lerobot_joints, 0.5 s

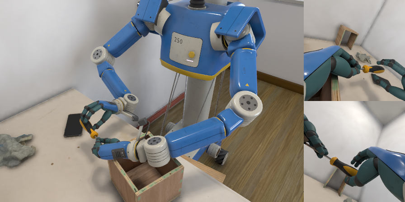R joints 42 39 -74 102 -59 -82 112, 634 -98 859, 94 -3 -33, 32 -11 94, 44, tips 15 17 124, 24 76 125, 7 76 125. L joints 54 38 -54 65 137 -37 -4, 669 6 859, -28 -88 -38, -95 31 -2, 0, tips 15 -42 124, 24 -50 125, 6 -53 125. Torso joints 518. Base. Camera 1004 483 1443, -64 -49 -59, -61 79 0
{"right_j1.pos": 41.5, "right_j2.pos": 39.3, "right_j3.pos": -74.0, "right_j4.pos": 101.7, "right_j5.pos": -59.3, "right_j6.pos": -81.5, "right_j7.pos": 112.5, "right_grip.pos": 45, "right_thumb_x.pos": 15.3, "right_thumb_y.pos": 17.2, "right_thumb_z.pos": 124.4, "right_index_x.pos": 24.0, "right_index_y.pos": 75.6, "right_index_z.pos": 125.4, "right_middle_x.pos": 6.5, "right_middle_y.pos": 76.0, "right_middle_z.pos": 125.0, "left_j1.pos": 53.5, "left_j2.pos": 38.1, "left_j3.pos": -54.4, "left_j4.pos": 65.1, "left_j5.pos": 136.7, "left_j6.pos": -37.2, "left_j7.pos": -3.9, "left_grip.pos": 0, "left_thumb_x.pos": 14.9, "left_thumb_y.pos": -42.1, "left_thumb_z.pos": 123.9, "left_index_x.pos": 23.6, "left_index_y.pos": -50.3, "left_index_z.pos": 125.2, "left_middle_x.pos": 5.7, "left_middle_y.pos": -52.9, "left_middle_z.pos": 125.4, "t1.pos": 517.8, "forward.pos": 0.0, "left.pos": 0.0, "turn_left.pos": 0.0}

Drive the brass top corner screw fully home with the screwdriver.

{"right_j1.pos": 42.0, "right_j2.pos": 39.4, "right_j3.pos": -73.9, "right_j4.pos": 100.8, "right_j5.pos": -59.2, "right_j6.pos": -80.0, "right_j7.pos": 113.5, "right_grip.pos": 27, "right_thumb_x.pos": 15.4, "right_thumb_y.pos": 25.7, "right_thumb_z.pos": 124.4, "right_index_x.pos": 23.9, "right_index_y.pos": 65.4, "right_index_z.pos": 125.5, "right_middle_x.pos": 6.5, "right_middle_y.pos": 67.1, "right_middle_z.pos": 125.0, "left_j1.pos": 52.3, "left_j2.pos": 36.7, "left_j3.pos": -53.1, "left_j4.pos": 63.3, "left_j5.pos": 138.2, "left_j6.pos": -38.6, "left_j7.pos": -5.1, "left_grip.pos": 0, "left_thumb_x.pos": 16.1, "left_thumb_y.pos": -46.6, "left_thumb_z.pos": 121.9, "left_index_x.pos": 23.1, "left_index_y.pos": -47.4, "left_index_z.pos": 124.3, "left_middle_x.pos": 5.7, "left_middle_y.pos": -49.8, "left_middle_z.pos": 123.9, "t1.pos": 517.4, "forward.pos": 0.1, "left.pos": 0.1, "turn_left.pos": 0.0}
